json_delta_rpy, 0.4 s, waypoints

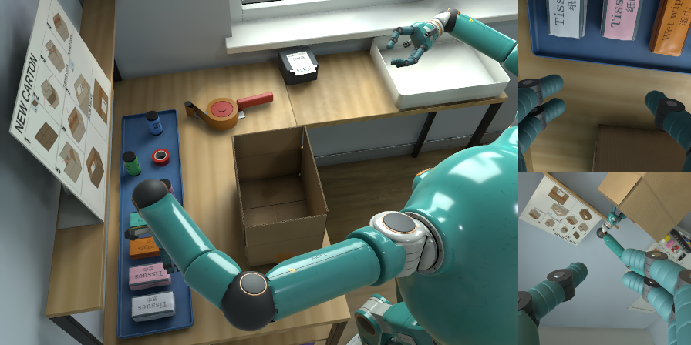R 509 -254 294, 1 100 -4, -74 -1 -67, 30, tips 0 -24 145, 12 23 146, -12 24 147. L 422 566 176, -2 -1 -100, 91 -41 -1, 72, tips 0 45 146, 12 -44 147, -12 -43 147. Base. Camera -88 672 1144, 48 -34 -81, -60 -80 -2

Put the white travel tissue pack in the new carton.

{"right": {"position": {"x": 0.1, "y": 0.0, "z": -0.1}, "thumb": {"thumb_x": 0.0, "thumb_y": 0.1, "thumb_z": 0.0}, "index": {"index_x": 0.0, "index_y": 0.2, "index_z": 0.5}, "middle": {"middle_x": 0.0, "middle_y": -0.3, "middle_z": -0.1}}, "left": {"position": {"x": -34.1, "y": 84.0, "z": -61.5}, "rotation": {"roll": 7.5, "pitch": -3.7, "yaw": -4.1}, "thumb": {"thumb_x": 0.0, "thumb_y": 0.3, "thumb_z": 0.0}, "index": {"index_x": 0.0, "index_y": -0.3, "index_z": 0.0}, "middle": {"middle_x": 0.0, "middle_y": -0.3, "middle_z": 0.0}}}
